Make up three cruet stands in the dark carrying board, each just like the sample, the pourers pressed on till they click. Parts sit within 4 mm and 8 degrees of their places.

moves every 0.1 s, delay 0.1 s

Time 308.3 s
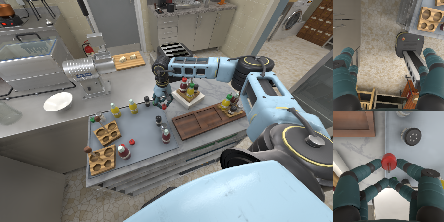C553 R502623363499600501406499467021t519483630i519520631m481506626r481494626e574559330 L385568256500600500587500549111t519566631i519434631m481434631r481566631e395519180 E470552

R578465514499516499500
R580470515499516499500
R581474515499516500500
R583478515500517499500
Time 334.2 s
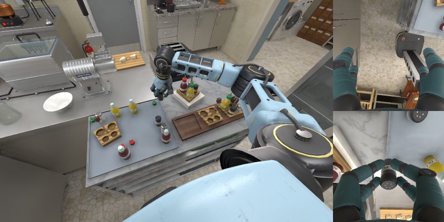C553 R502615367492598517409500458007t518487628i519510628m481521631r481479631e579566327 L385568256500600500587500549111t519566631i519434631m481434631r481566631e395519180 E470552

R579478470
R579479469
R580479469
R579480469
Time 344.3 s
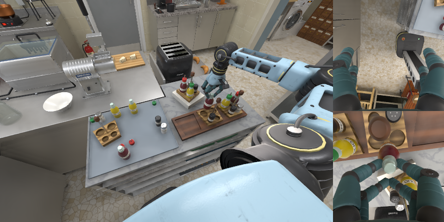C553 R565619371500600500402500479017t518485631i519518631m481506627r481495627e606555305 L384567256500600500587500549111t519566631i519434631m481434631r481566631e395519180 E470552

R513509496
Ri500473487m500487493r500512493
Rm500488493
Rt500516494i500473488r500512494
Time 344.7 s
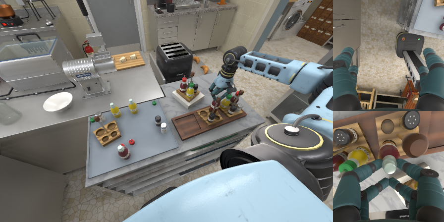C553 R570622370500600500401500483017t518485631i519518631m481506627r481495627e607554304 L384567256500600500587500549111t519566631i519434631m481434631r481566631e395519180 E470552

hold
hold
Ri500474488m500489494r500511494
Rt500515494i500476489m500490495r500510495
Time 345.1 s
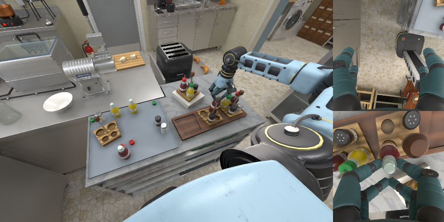C553 R570622370500600500401500483018t518485631i519518631m481506627r481495627e607554304 L384567256500600500587500549111t519566631i519434631m481434631r481566631e395519180 E470552

R499499499m500491495r500509495
Rt500514495i500477490m500492496r500508496
Ri500478491
Rm500492496
Rt500513495r500507496
Ri500479491m500493497r500506497
Rt500512495m500494497
R500500498i500480492r500506497
R500502497
R500504496t500513495i500479491m500493496
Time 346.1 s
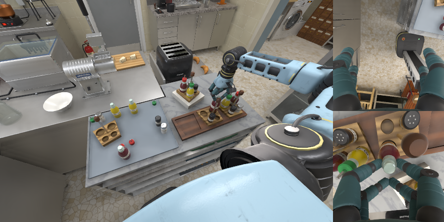C553 R570622370500600500401500483018t518484631i519518631m481507627r481495627e607554304 L384567256500600500587500549111t519566631i519434631m481434631r481566631e395519180 E470552

R500505497i500477490m500492496r500508496
R500506498t500514495
R500506499
R500507499
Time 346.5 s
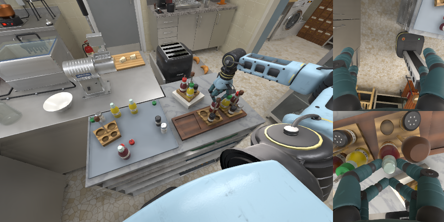C553 R570624369500600500401500483018t518484631i519518631m481507627r481495627e607554304 L384567256500600500587500549111t519566631i519434631m481434631r481566631e395519180 E470552

R500507499i500478490
R500507498
R500506498
R500506498t500512495i500479491m500493497r500506497
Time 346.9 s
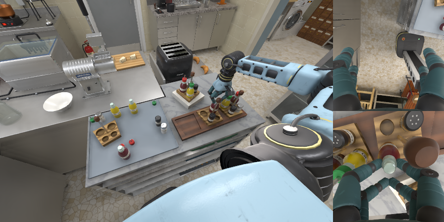C553 R570627369500600500401500483018t518484631i519518631m481507627r481495627e607555304 L384567256500600500587500549111t519566631i519434631m481434631r481566631e395519180 E470552

R500504499
hold
hold
Rt500513495i500478490m500492496r500508496
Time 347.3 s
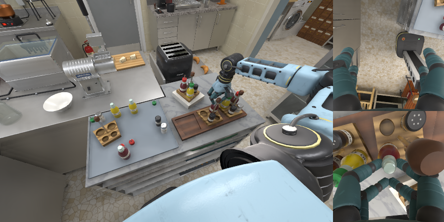C553 R570629369500600500401500483018t518484631i519518631m481507627r481495627e606555304 L384567256500600500587500549111t519566631i519434631m481434631r481566631e395519180 E470552

hold
Rt500514495i500477490m500491496
Rt500509497i500484494m500494497r500506497
Rt500502499i500496499m500499499r500501499
R500498499t500498500i500502500m500502500r500498500
R500497499t500497500i500504500m500504500r500496500
R500493499t500494500i500507500m500508501r500491501
R500485498t500481499i500519499m500522503r500477503
